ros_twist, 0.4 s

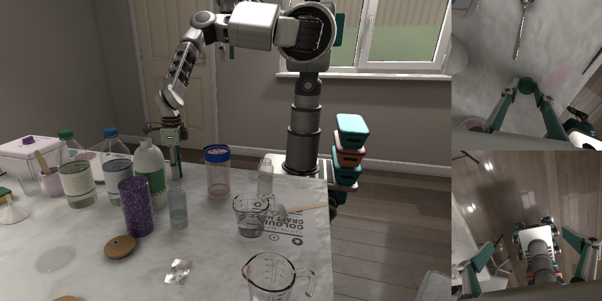R 418 26 361, 0 0 -100, 0 -100 0, 144. L 450 571 24, 0 0 -100, 26 -97 0, 35. Camera 12 1348 473, 28 -88 -39, -95 -30 -2

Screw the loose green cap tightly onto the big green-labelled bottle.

right_twist: {linear: {x: 0.000, y: 0.000, z: 0.000}, angular: {x: 0.00, y: 0.00, z: 0.00}}
right_gripper: {position: 0.144}
left_twist: {linear: {x: -0.002, y: 0.019, z: 0.166}, angular: {x: -0.11, y: -0.09, z: 0.53}}
left_gripper: {position: 0.000}
